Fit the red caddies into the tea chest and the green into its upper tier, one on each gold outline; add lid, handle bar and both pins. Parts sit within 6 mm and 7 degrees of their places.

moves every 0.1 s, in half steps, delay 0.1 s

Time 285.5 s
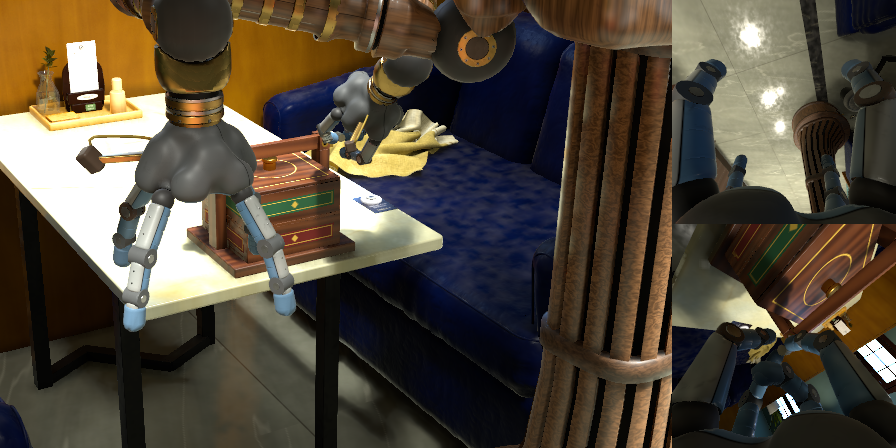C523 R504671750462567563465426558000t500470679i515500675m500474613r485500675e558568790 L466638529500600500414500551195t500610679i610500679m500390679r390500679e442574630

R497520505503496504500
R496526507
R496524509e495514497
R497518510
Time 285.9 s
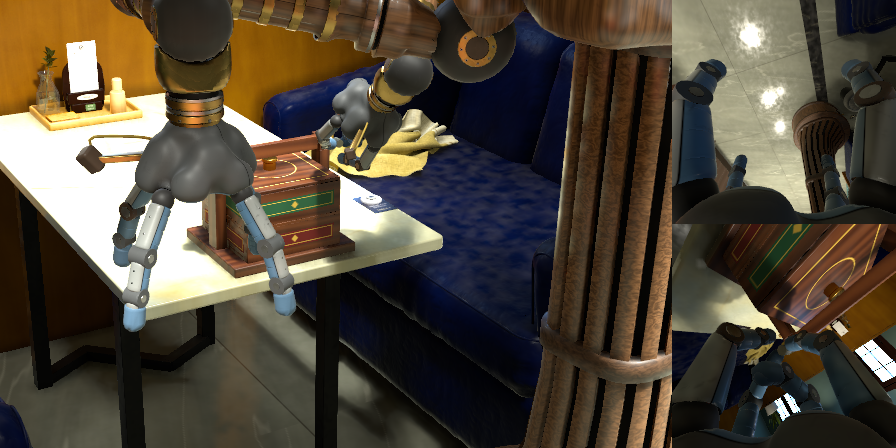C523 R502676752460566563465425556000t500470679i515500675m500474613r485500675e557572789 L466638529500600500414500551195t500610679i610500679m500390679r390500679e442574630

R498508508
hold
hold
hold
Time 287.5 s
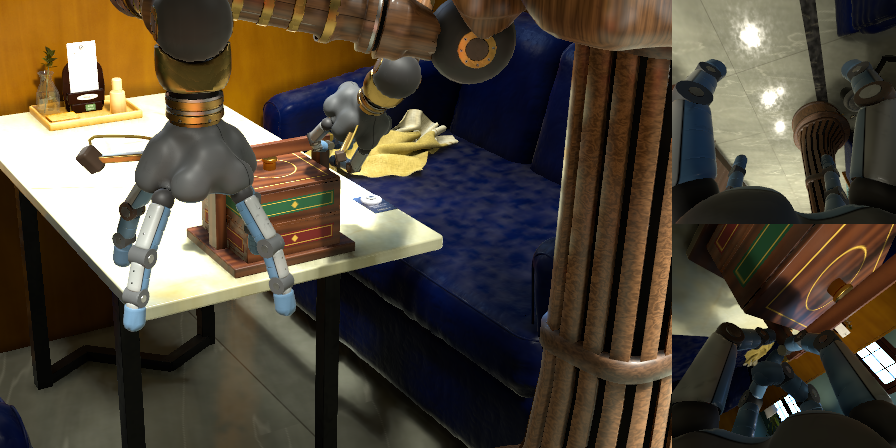C523 R499678758460567563465425556000t500470679i515500675m500474613r485500675e560572793 L466638529500600500414500551195t500610679i610500679m500390679r390500679e442574630

R499498506
hold
hold
Ri506500500r494500500
hold
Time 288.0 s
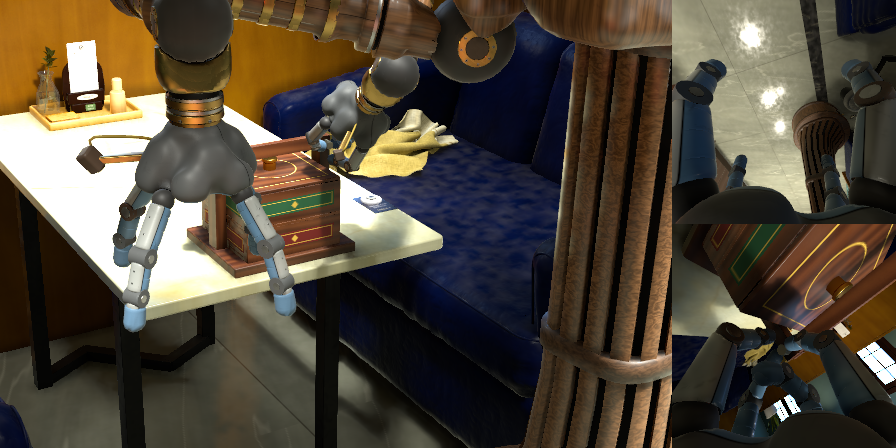C523 R498678759460567563465425556000t500470679i516499675m500474613r484499675e560571793 L466638529500600500414500551195t500610679i610500679m500390679r390500679e442574630

Ri507500500r493500500
Ri507500500r493500500
Ri507501502r493500502
Ri504501503r496500503
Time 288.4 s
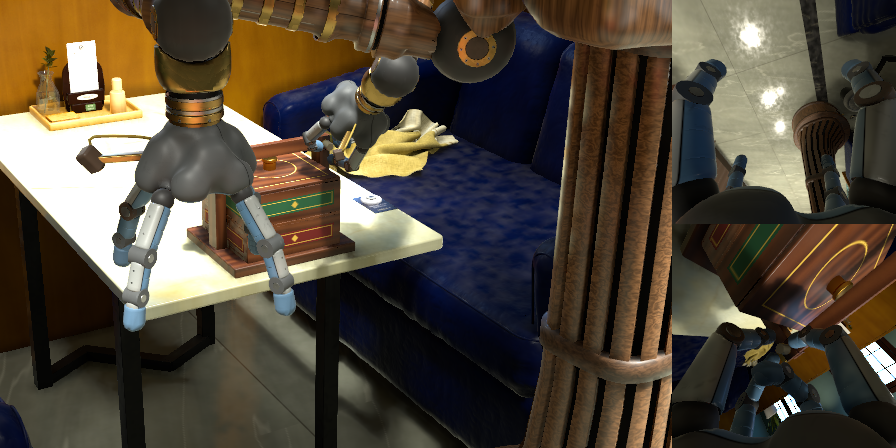C523 R498678759460567563465425556000t500470679i523499675m500474613r477499675e560571793 L466638529500600500414500551195t500610679i610500679m500390679r390500679e442574630

Ri500500502r500501502
Ri498500502r501501502
Ri499500501
hold
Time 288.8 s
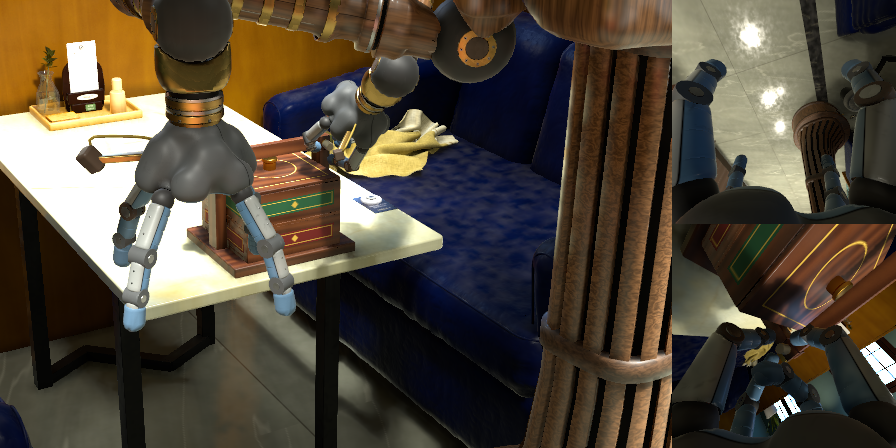C523 R498678759460567563465425556000t500470679i525500678m500474613r475500678e560571793 L466638529500600500414500551195t500610679i610500679m500390679r390500679e442574630

hold
R504496496
R508494488
R512486484
R517476479
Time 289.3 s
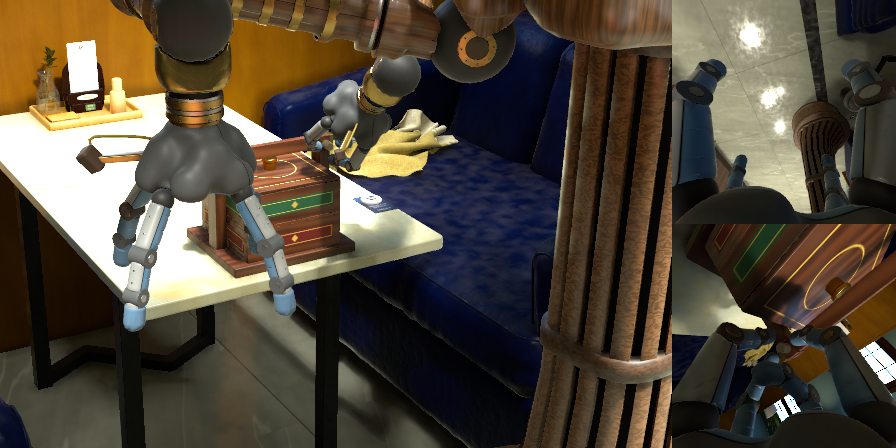C523 R499676757460567563464425556000t500470679i525500678m500474613r475500679e560570792 L466638529500600500414500551195t500610679i610500679m500390679r390500679e442574630

R519452476e500472487
R517426475e509448487
R518410473e515448492
R520404472e517476506
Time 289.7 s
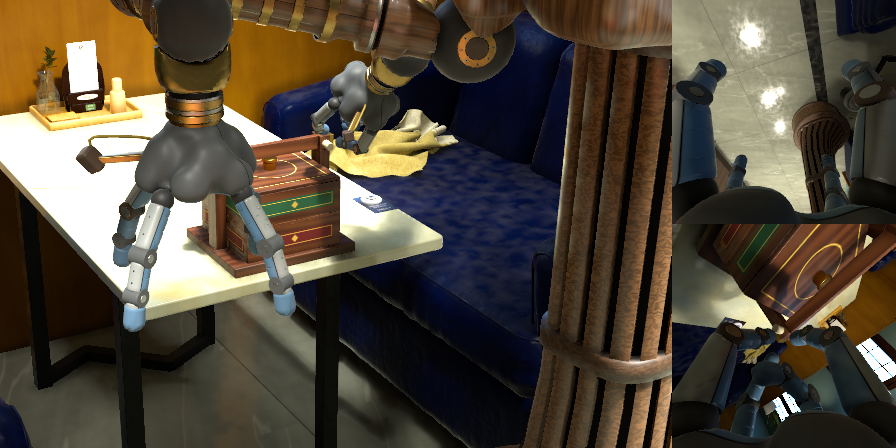C523 R502664752460567563464425556000t500470679i525500678m500474613r475500679e561564791 L466638529500600500414500551195t500610679i610500679m500390679r390500679e442574630

R519412476e514484507
R515430483e511476496
R509454487
R506476492
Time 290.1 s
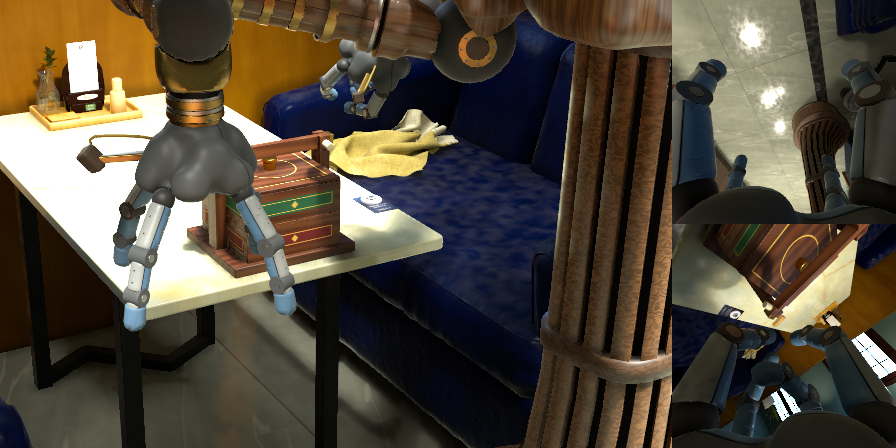C523 R506646747460567562464426557000t500470679i525500678m500474613r475500679e566556792 L466638529500600500414500551195t500610679i610500679m500390679r390500679e442574630

hold
hold
hold
R503498499
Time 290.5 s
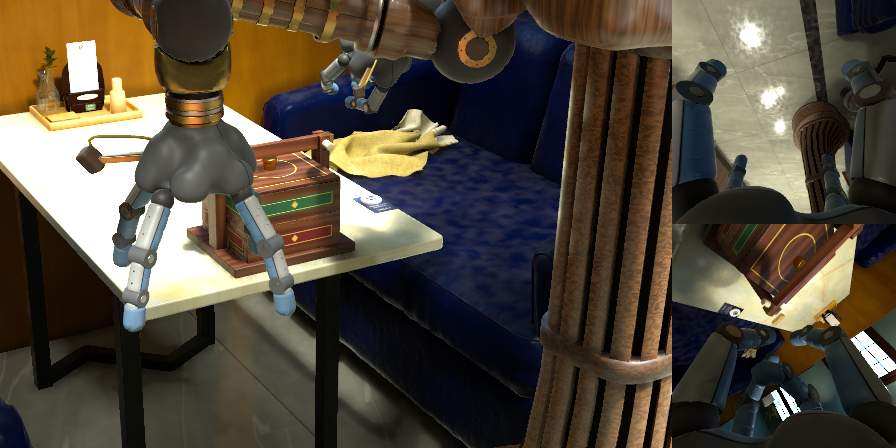C523 R506645746460567563465425556000t500470679i525500678m500474613r475500679e566555792 L466638529500600500414500551195t500610679i610500679m500390679r390500679e442574630

hold
hold
hold
hold
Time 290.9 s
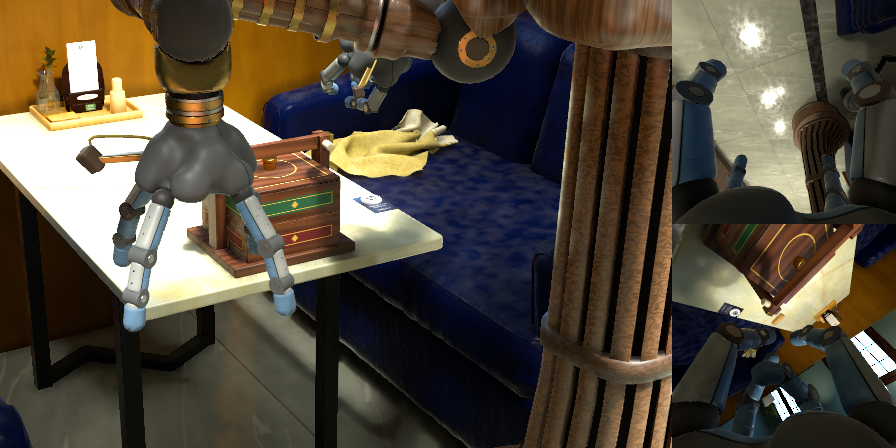C523 R506645746460567563465425556000t500470679i525500678m500474613r475500679e566555792 L466638529500600500414500551195t500610679i610500679m500390679r390500679e442574630

hold
hold
hold
hold
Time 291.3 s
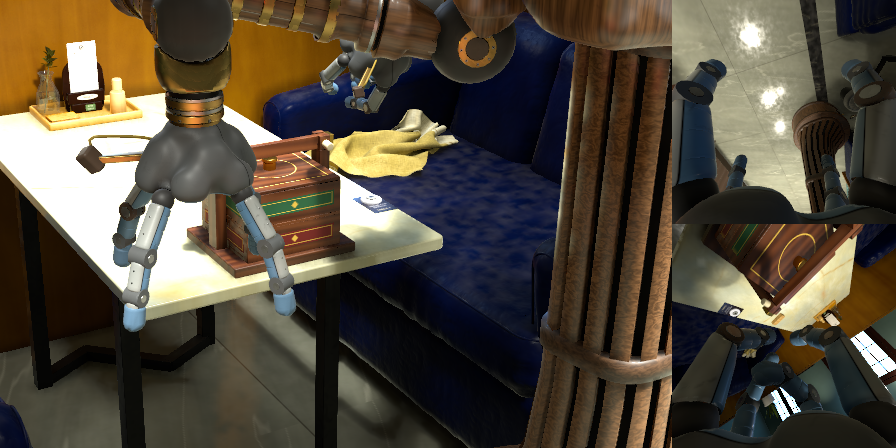C523 R506645746460567563465425556000t500470679i525500678m500474613r475500679e566555792 L466638529500600500414500551195t500610679i610500679m500390679r390500679e442574630

done
